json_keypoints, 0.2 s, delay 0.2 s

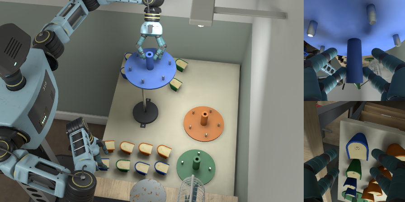R 301 -57 79, 30 -12 -95, -18 97 -18, 56, tips 19 -36 131, 19 36 131, -19 36 131, -19 -36 131. L 462 280 374, 3 -69 -72, 100 4 1, 55, tips 19 36 131, 19 -36 131, -19 -19 129, -19 20 130. Base. Camera 671 -664 1537, -12 53 -84, 99 16 -4
{"right": {"points": [264.3, -42.4, 192.1, 307.4, -93.7, 85.6, 294.0, -20.7, 71.8], "thumb": [18.6, -35.9, 131.2], "index": [18.6, 35.8, 131.0], "middle": [-18.6, 35.9, 131.0], "ring": [-18.6, -35.9, 131.0]}, "left": {"points": [457.5, 362.7, 460.2, 499.4, 281.2, 373.9, 424.0, 278.0, 373.4], "thumb": [18.6, 35.7, 131.0], "index": [18.6, -35.9, 131.1], "middle": [-18.6, -19.4, 129.0], "ring": [-18.6, 20.0, 129.6]}, "base": [0.0, 0.0, 0.000]}

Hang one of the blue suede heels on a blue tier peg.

{"right": {"points": [264.2, -42.4, 192.0, 307.4, -93.9, 85.6, 293.8, -20.4, 71.7], "thumb": [18.6, -36.1, 131.2], "index": [18.6, 36.0, 130.7], "middle": [-18.6, 36.0, 130.7], "ring": [-18.6, -36.1, 130.7]}, "left": {"points": [444.8, 339.6, 449.4, 468.6, 250.5, 363.9, 394.0, 262.7, 363.9], "thumb": [18.6, 35.5, 131.0], "index": [18.6, -36.1, 131.1], "middle": [-18.6, -5.3, 123.6], "ring": [-18.6, 5.3, 123.9]}, "base": [-0.1, 0.2, 0.000]}
